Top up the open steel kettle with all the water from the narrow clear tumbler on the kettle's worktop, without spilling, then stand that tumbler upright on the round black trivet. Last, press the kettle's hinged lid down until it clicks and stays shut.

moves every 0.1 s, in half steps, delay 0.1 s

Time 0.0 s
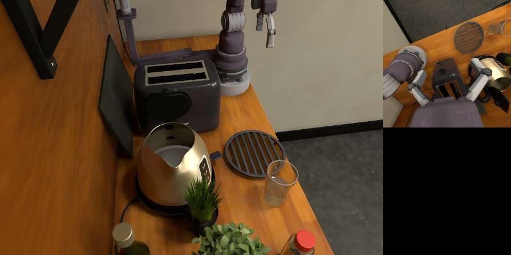C546 R547588415507600493507493400092e536554462

hold
R500508489497494503500
R498518473492482509500
R497536448484466515500
R496550425477450522500
R498562408470438527500
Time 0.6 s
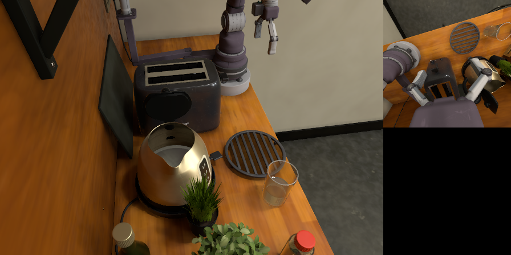C546 R546592410503599489519488403092e537555461

R499570398464430530500
R503572394462426530500
R504574392462426530500
R510576395460424531500
R512576399459424530500
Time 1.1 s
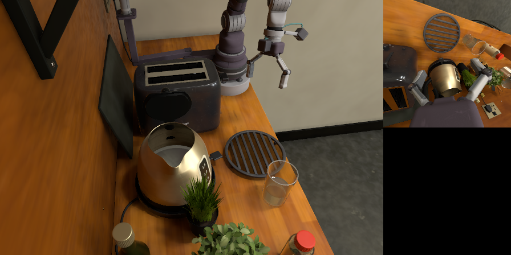C546 R546607388493593464567477429092e539557452

R515576405456426530500
R518574410453428530500
R517572420450430530500
R517568429447434530500
R513560441447442527500
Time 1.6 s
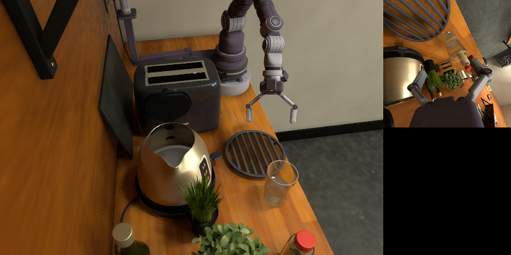C546 R549621370499578438595481475092e542563442

R511552456450452525500
R507540469457464520500
R504530481464474516500
R501520490474484511500
R500510494
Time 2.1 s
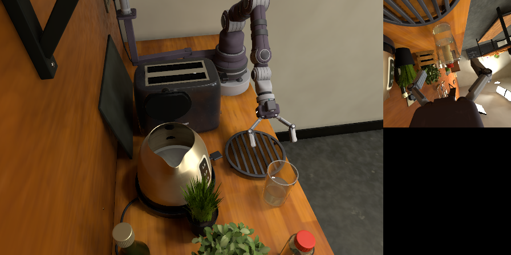C546 R551632361511555417599496511092e542572434

R500504497
hold
hold
R500502497
R501510487
R503518476
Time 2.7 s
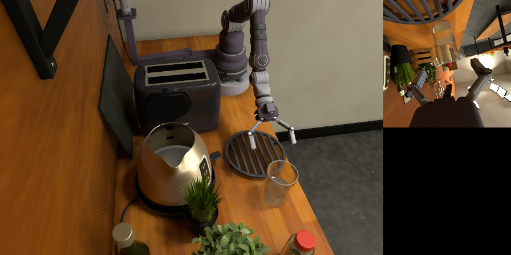C546 R551633360513550414599500515092e543574432

R506530462
R509538452
R509542446
R509542446
R508538450
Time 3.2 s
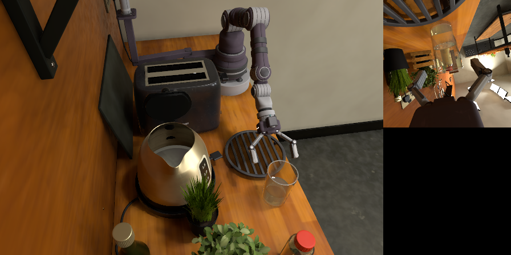C546 R552638354513550414599500515092e543583427

R508534456
R506528464
R505522472
R502514483
hold
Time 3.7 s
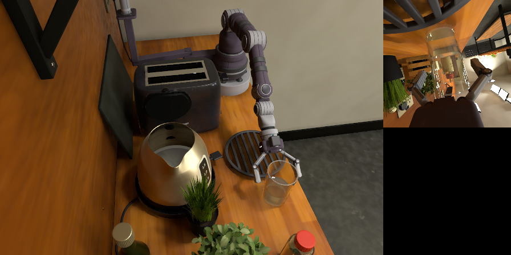C546 R553646344513550414599500515092e543596424

hold
R501500499500500500460
R500500500500500500460
R500500500500500500460
hold
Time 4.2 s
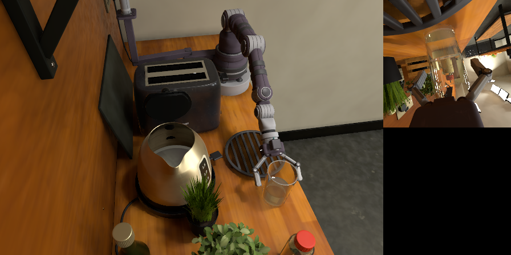C546 R554647342513550414599500515091e542599423

R500500500500500500462
hold
hold
hold
hold
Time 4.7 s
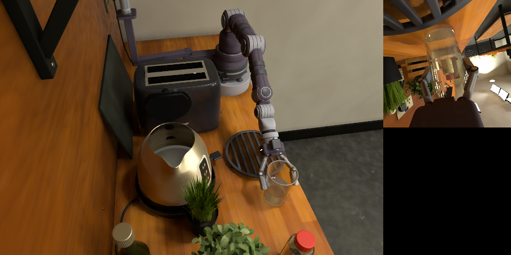C546 R554647342513550414599500515067e542598423

hold
hold
hold
R500486500
R499470501
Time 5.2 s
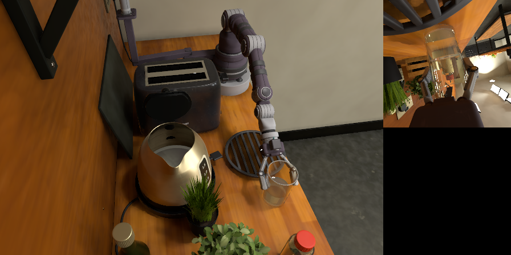C546 R554647342513550414599500515066e542598423

R494446500500504500500
R492428500500508500500
R482410502499516499500
R473396502497524497500
R458390502494532497500
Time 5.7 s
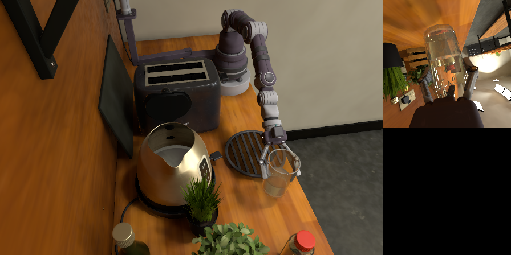C546 R552636343510550414599500511066e543589425

R448388501493538496500
R435392497490542493500
R425396496487544491500
R416404493484544488500
R409414492483544487500
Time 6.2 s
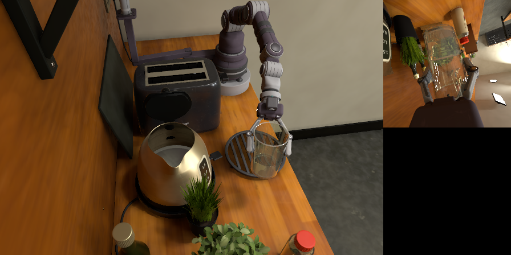C546 R539612343486545412598495482066e543578430

R405426491481542482500
R403436490479540481500
R403448490477538478500
R406458489475536477500
R412472492475532474500
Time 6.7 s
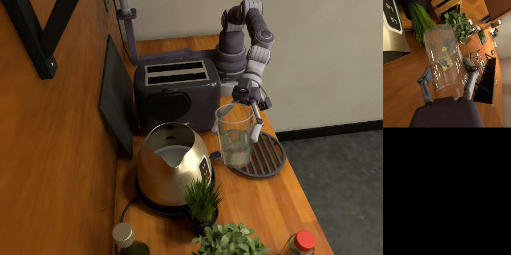C546 R521599341467537413589480458066e539577429

R416482493473530473500
R425496496473526473500
R433506498473524473500
R446514502475520474500
R456518503478516477500
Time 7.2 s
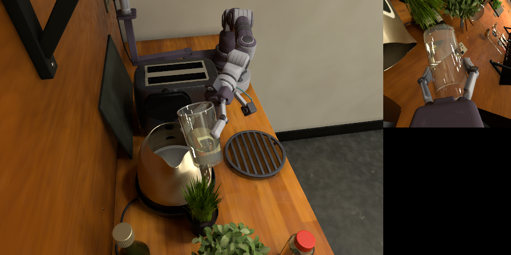C546 R503596340454527415570453447066e533582427

R466520504481512479500
R475522504484510482500
R483520503487508485500
R486516503490506490500
R492508503493502493500
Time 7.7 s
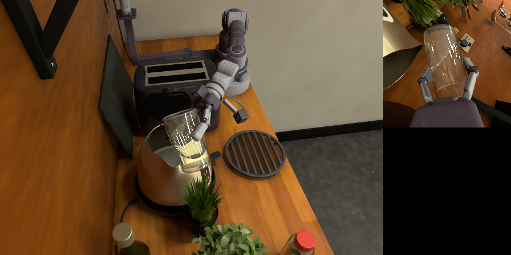C546 R497600341451523416559439448066e529583426

R496504502
R500500500499500499500
hold
hold
hold
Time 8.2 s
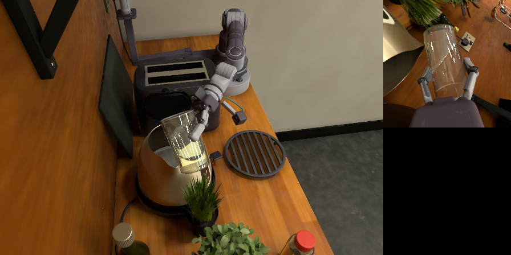C546 R496601341450522416557435449066e529583426

R503498500495502493500
R504496498492502485500
R507496498488504478500
R507496498488504475500
R508496500486504474500
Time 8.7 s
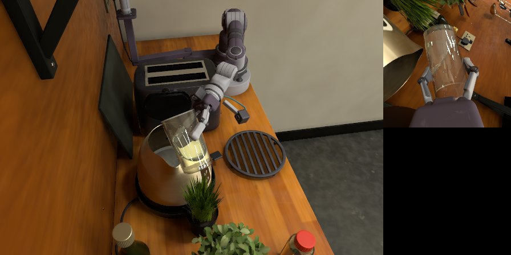C546 R497601341451522416551429452066e529583426

R510498498488504472500
R510500498488504472500
R510502498488504472500
R510502498488504472500
R508504500489504474500
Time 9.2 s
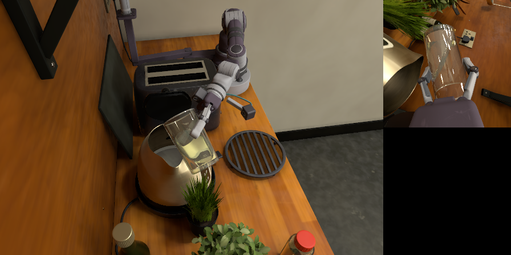C546 R498601341453524415536417457066e528583426

R507506498490504472500
R507508498490504472500
R507508498490506472500
R507508501490506472500
R507506501490506472500
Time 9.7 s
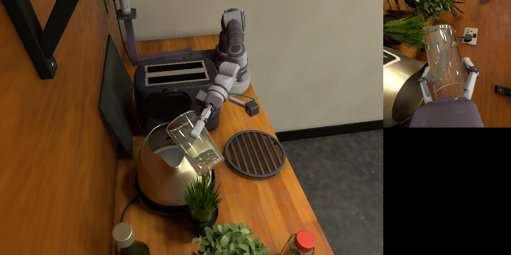C546 R500603340455527415515408463066e527583426

R504504501490506472500
R503498500490508472500
R501496501488508472500
R500490503486508474500
R497486503486510474500
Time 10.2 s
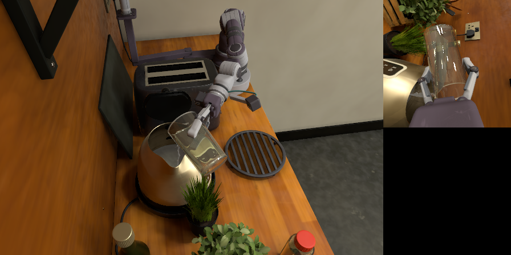C546 R501603341456529415494405470066e527583427

R494480503485510475500
R494476503485510475500
R492474503484510477500
R490474505484510477500
R489472506483512474500
